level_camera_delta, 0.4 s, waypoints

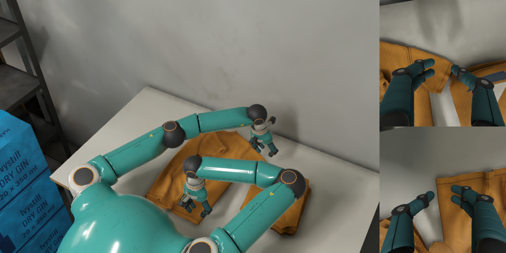R -36 1272 885, 0 100 -1, -79 1 61, 32, tips 0 -25 145, 12 24 146, -12 24 146. L 232 1244 1131, 22 96 15, 70 -4 -71, 31, tips 0 25 145, 12 -23 146, -12 -23 146. Camera 1327, -3 70 72, 100 5 0

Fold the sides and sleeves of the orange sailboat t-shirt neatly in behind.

R503536498501498500501t500500501i500500500m500500500 L497562498505493510501t500500500i500499500m500500500
